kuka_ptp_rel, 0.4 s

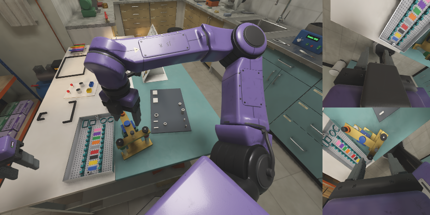R joints 133 45 73 120 88 108 91, 380 -127 252, 0 0 -100, -83 -56 0, 65. L joints 141 43 49 111 -30 -93 70, 454 187 201, 0 0 -100, -16 -99 0, 42. Torso joints 736. Base. Head -40 49. Camera 110 -50 600, 51 -42 -75, -64 -77 0

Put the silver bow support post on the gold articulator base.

END
